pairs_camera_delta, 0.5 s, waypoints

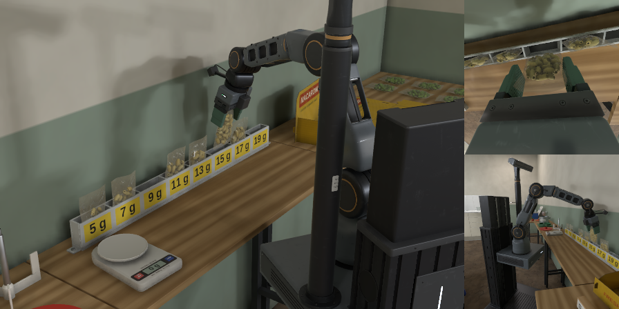R -18 -107 1748, -29 78 55, 58 -31 75, 68. Base. Camera 758, 0 -92 -39

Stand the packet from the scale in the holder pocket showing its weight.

position x=-5 y=+3 z=+4 rotation rx=+0.4 ry=-0.5 rz=+0.2 grip=-1 | base forward=+0 left=+0 turn_left=+0.0
